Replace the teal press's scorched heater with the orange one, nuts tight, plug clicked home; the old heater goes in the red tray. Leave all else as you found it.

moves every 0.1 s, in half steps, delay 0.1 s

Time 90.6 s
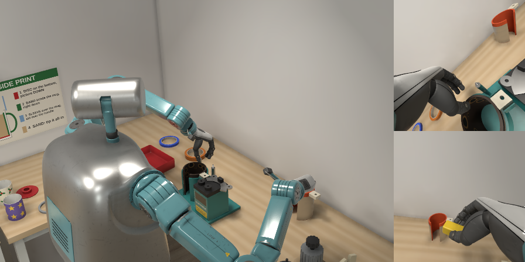C528 R570734574488576564591483538019t515528624i521562625m504562625e521727473 L493751659494600496419493441030t515476624i524431626m506431625e413683680

hold
hold
hold
hold
L502518501t500495500i500505500m500503500
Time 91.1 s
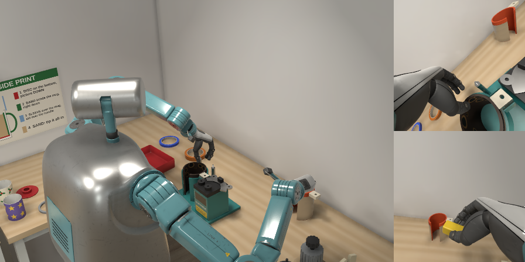C528 R570734574488576564591483538019t515528624i521562625m504562625e521727473 L493752659494600496420493441030t515476624i524431626m506431625e413684680

L502534501498498499500t500494500i500506500m500504500
L499538502i500506500m500504500
L499528502t500495500i500506500m500504500e502508501
L500516500t500496500i500506500m500504500
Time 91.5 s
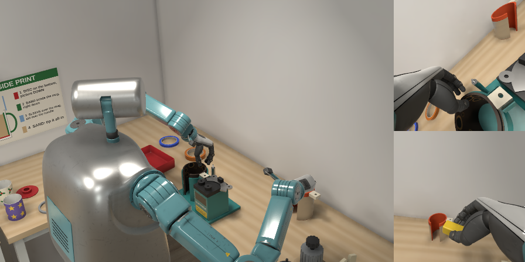C528 R570734574488576564591483538019t515528624i521562625m504562625e521727473 L494758659494600495420493440019t515470624i524437626m506435625e414687681

Lt500496500i500506500m500504500
Lt500496500i500506499m500504500
Lt500496500i500506499m500504500
Lt500496500i500506500m500504500
